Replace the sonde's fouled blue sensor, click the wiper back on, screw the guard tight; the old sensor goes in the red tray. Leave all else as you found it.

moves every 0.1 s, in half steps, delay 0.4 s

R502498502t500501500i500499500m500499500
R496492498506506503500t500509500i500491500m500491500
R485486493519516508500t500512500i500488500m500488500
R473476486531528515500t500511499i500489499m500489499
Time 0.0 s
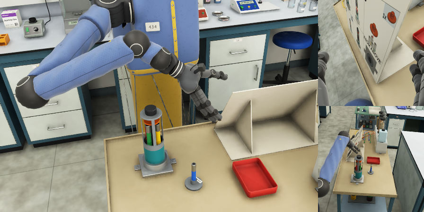C533 R544647486578563505472542414152t500408677i515590678m485590678e377632483

R464470479542538521500t500508499i500490499m500490499
R460464475546546524500t500507500i500489500m500489500
R456462476546552526500t500506500i500488500m500488500
R456460474547554528500t500506500i500488500m500488500
R456460474545556528500t500507500i500488500m500488500
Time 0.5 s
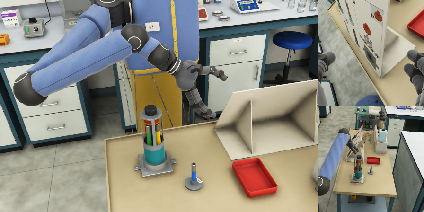C533 R538643482573569505453555431131t500422676i515576678m485576678e378625482

R458460473540558527500t500508500i500488500m500488500
R458462475538558525500t500508500i500488500m500488500e503418492
R458462477536558525500t500509500i500489500m500489500e488390499
R458464477532556525500t500509500i500495500m500495500e484380505
R460464477528558524500t500510500i500496500m500496500e489382511
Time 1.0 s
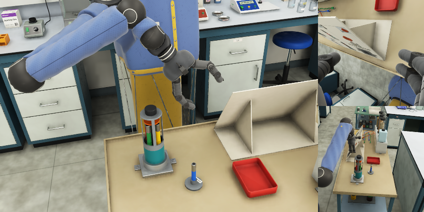C533 R525634474557582503419557490103t500432677i515558678m485558678e381609478

R460464475526560524500t500510500e491384515
R460464475524560524500t500503500i500499500m500499500e494378521
R460464475522560522500t500506499i500492499m500492499e498384524
R458464475520564522500t500504500i500499500m500499500e503382530
R458462475518568525500t500508500i500495500m500495500e513382531
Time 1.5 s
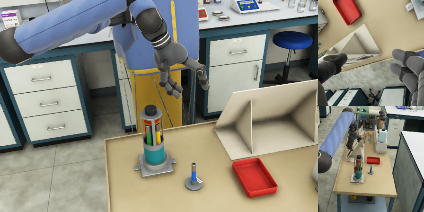C533 R513625467541591502421534551079t500446677i515548678m485548678e378578480

R458462475516570525500t500501500i500503500m500503500e517384535
R456466474514570523500m500502500e521390538
R454470474510570523500t500498500i500503500e525394540
R453474472506570524500e531402539
R456480474504568524500e538404541
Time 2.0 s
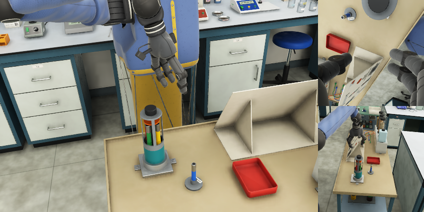C533 R501616460522597501462507592067t500454677i515544678m485544678e380546488

R462496479502556520500e537416539
R473510484499542514500e531436532
R485528491499522508500e522462518
R496536498e513480509
R500524504e506492503
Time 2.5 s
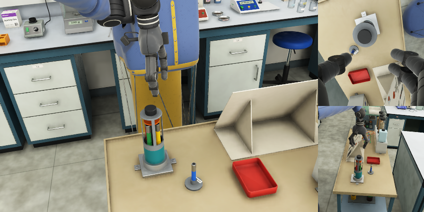C533 R488612452504600501522499598072t500452676i515546678m485546678e387520499

hold
hold
R502496502
hold
R504496502
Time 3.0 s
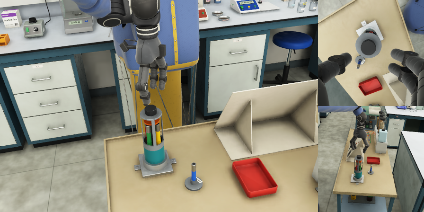C533 R486618451500600500532500595072t500452676i515546678m485546678e391514502

R504496504
hold
R502496504
hold
hold
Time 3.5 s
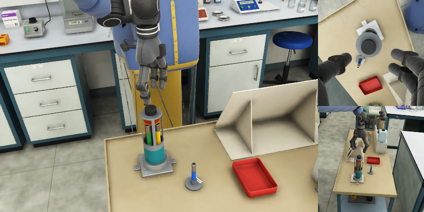C533 R486618451500600500531500595072t500452676i515546678m485546678e391514502

R494524499t500508500i500492500m500492500e502494504
R486550495t500512500i500488500m500488500e500500500
R488556495t500512500i500488500m500488500e495516490
R492552497t500504500i500497500m500497500
R496540500t500514497i500490498m500490498
R500528502t500504500i500497500m500497500
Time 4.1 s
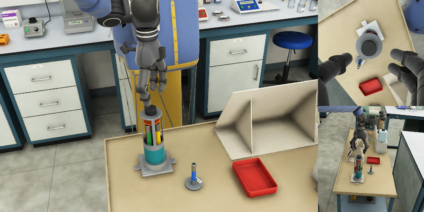C533 R485623450500600500531500595060t500458677i515541678m485540678e391513503

R502512504t500512497i500490498m500491498
R502502504t500495501i500502501m500502501
Rt500495501m500503501
Rt500493502i500505502m500505502
Rt500501502i500499502m500499502
